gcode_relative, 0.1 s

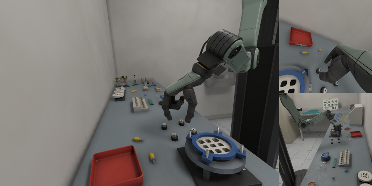R 614 33 104, 1 0 -100, 58 -82 0, 26, tips 19 25 149, 20 87 150, 8 53 89, -13 48 80. Camera 929 355 317, -44 -86 -25, -88 48 -8

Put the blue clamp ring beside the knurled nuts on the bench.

G91 G1 X0.1 Y23.5 Z4.6 A0.0 B0.2 C6.5 S40.8
M100 (thumb) 0.0 -3.7 0.0
M100 (index) 0.2 3.6 0.0
